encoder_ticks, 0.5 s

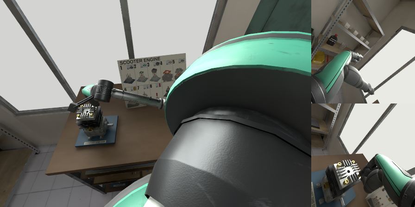R joints 14 37 -24 113 7 -67 44, 519 -224 197, 26 -2 -96, 96 -13 26, 0, tips 21 44 80, 17 49 125, 6 44 75, -10 40 66, -22 39 60. L joints -1 24 51 130 78 -65 55, 398 389 520, 63 -77 -9, -78 -61 -14, 96, tips 15 12 123, 21 -106 124, 4 -106 125, -13 -107 122, -28 -104 102. Torso joints 444. Base. Head -54 48. Camera 42 -62 643, 40 -55 -74, -81 -58 0
2205,2468,1775,3339,2128,1287,2554,0,21,44,80,17,49,125,6,44,75,-10,40,66,-22,39,60,2039,2325,2628,3528,2935,1306,2671,96,15,12,123,21,-106,124,4,-106,125,-13,-107,122,-28,-104,102,444,0,0,2048,1430,2589

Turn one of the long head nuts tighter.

2248,2314,1739,3278,1882,1057,2733,0,21,45,80,16,50,125,6,43,75,-10,40,66,-22,39,60,2041,2328,2622,3530,2928,1308,2676,96,15,12,123,21,-106,124,4,-106,125,-13,-107,122,-28,-104,102,444,0,0,2048,1430,2589
